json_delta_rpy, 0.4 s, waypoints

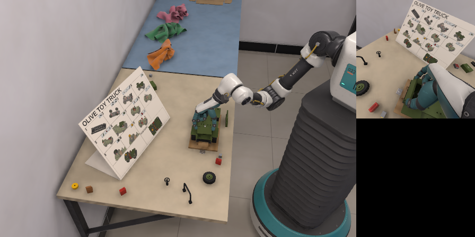R 523 -333 899, 20 27 -94, 68 -73 -6, 40, tips 15 8 125, 15 80 125, 6 45 63, -10 43 56, -22 42 51. Base. Camera 1174 362 1877, -43 -58 -70, -80 60 -1

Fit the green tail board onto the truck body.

{"arm": {"position": {"x": -2.6, "y": -3.7, "z": -3.3}, "rotation": {"roll": 6.0, "pitch": -4.8, "yaw": -0.7}, "grip": 0.26, "thumb": {"thumb_x": 0.5, "thumb_y": 21.9, "thumb_z": -1.9}, "index": {"index_x": 1.8, "index_y": -20.5, "index_z": -2.9}, "middle": {"middle_x": 0.0, "middle_y": -0.8, "middle_z": -0.3}, "ring": {"ring_x": -0.1, "ring_y": 0.3, "ring_z": -0.2}, "little": {"little_x": 0.7, "little_y": -0.9, "little_z": 0.7}}}
